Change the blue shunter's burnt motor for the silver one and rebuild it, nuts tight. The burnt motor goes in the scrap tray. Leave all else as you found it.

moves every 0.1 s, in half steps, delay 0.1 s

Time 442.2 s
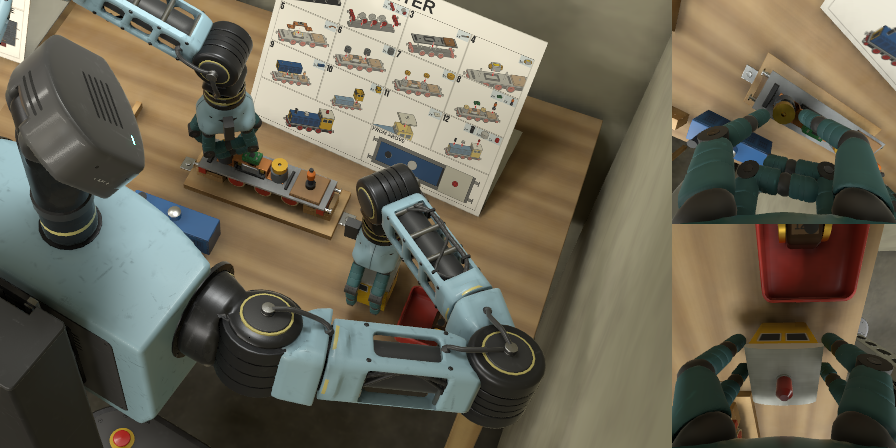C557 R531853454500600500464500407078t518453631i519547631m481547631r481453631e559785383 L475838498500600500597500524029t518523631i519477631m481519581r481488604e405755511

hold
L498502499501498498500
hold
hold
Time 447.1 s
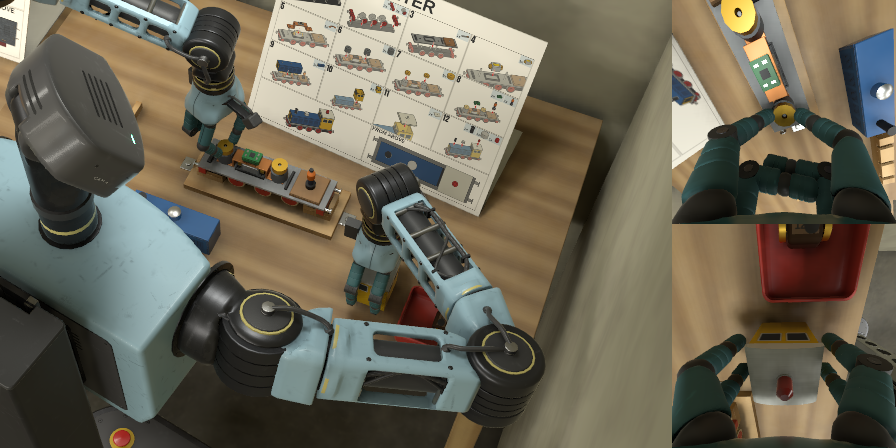C557 R531853454500600500464500407078t518453631i519547631m481547631r481453631e559785383 L470840506500600500429500430018t520517631i519483633m481519581r481488604e397763514

L498498499
L498500499500500500500
hold
hold
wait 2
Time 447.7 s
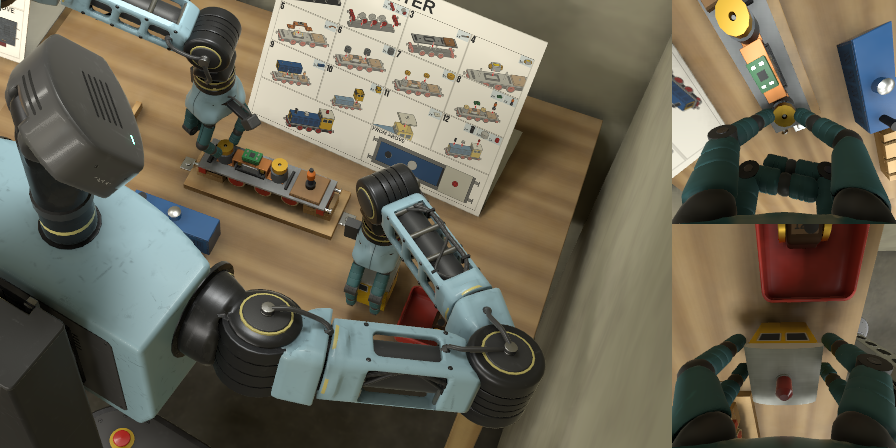C557 R531853454500600500464500407078t518453631i519547631m481547631r481453631e559785383 L470840506500600500428500431018t520517631i519484633m481519581r481488604e398763514

Lt500505500i500496500
Lt500509500i500492500
Lt500512500i500488500
Lt500507500i500491500
Lt499499500i500498499
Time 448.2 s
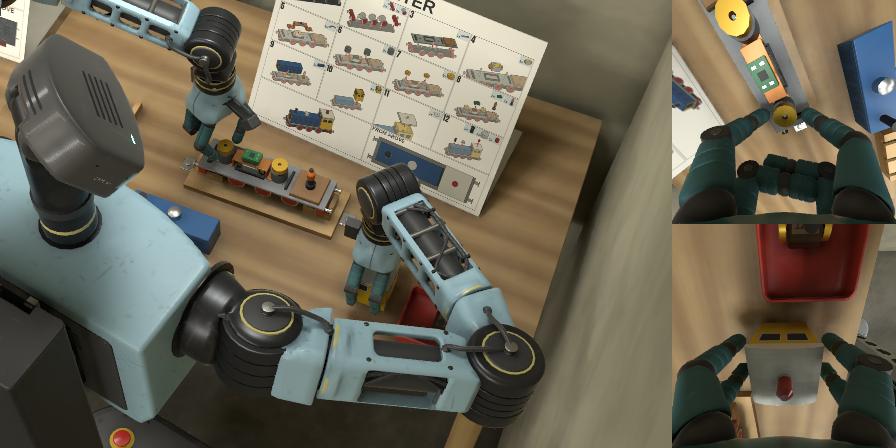C557 R531853454500600500464500407078t518453631i519547631m481547631r481453631e559785383 L470840506500600500427500431035t520527631i519475633m481519581r481488604e398763514

Lt499495500i500503499
Lt499495500i500504499
Li500503499
hold
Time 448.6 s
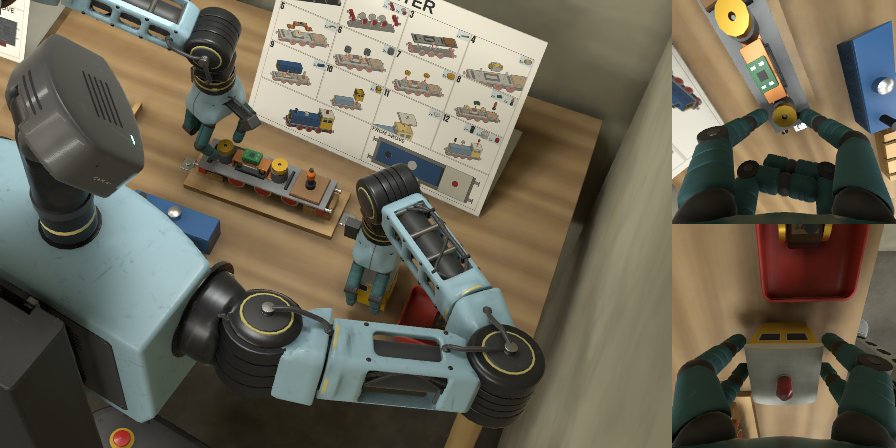C557 R531853454500600500464500407078t518453631i519547631m481547631r481453631e559785383 L470840506500600500427500431030t519523631i519476632m481519581r481488604e398763514

hold
L498484499t499513492i500484490m500479528r500516508
L497472497500496500500t499516491i500484491m500448541r500545517
L491462490500476500500t500514492i500486492m500448540r500545517
L484462481500452500500m500457529r500535507
